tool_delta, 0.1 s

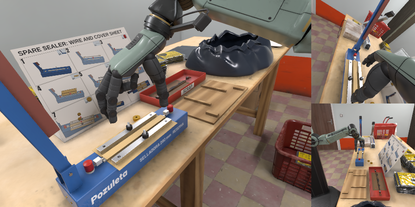R -57 210 377, 0 100 0, -94 0 -35, 106, tips 20 -5 148, 30 119 150, 8 122 150, -13 48 80. Base. Camera 352, -4 48 88, 100 9 0

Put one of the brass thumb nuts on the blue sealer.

R477501502500500496482t499511500i500490500m500489500r500500500 B500500500
